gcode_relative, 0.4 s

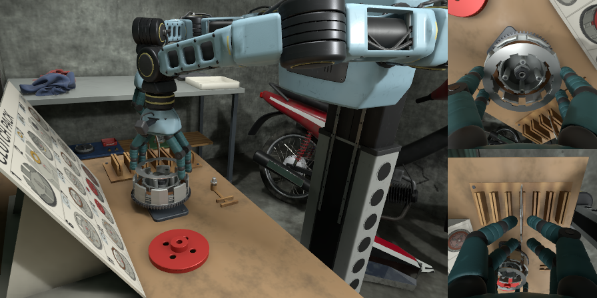R 439 -253 142, 0 0 -100, -100 0 0, 12, tips 19 -14 131, 19 14 131, -19 14 131, -19 -14 131. L 484 -53 90, 0 0 -100, 70 -71 1, 100, tips 19 58 132, 19 -58 132, -19 -58 133, -19 58 133. Base. Camera 689 562 391, -47 -80 -37, -87 49 6

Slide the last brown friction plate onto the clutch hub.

T1 G91 G1 X1.2 Y0.4 Z-21.7 A0.0 B0.0 C0.0 S2.3
T1 M100 (thumb) 0.0 5.1 0.0
T1 M100 (index) 0.0 -5.3 -0.1
T1 M100 (middle) 0.0 -4.9 -0.3
T1 M100 (ring) 0.0 5.3 -0.1
T2 G91 G1 X-0.3 Y0.0 Z-10.4 A-0.2 B-0.7 C-0.2 S84.6
T2 M100 (index) 0.0 -0.9 0.0
